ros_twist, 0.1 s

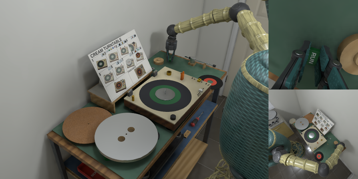R 829 -604 49, 1 0 -100, 91 42 1, 19. Base. Camera -1 925 1042, 49 -63 -60, -79 -61 -1

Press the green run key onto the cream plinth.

twist: {linear: {x: -0.204, y: 0.127, z: 0.067}, angular: {x: 0.03, y: 0.00, z: -0.22}}
gripper: {position: 0.000}
cmd_vel: {linear: {x: 0.000, y: 0.000}, angular: {z: 0.00}}
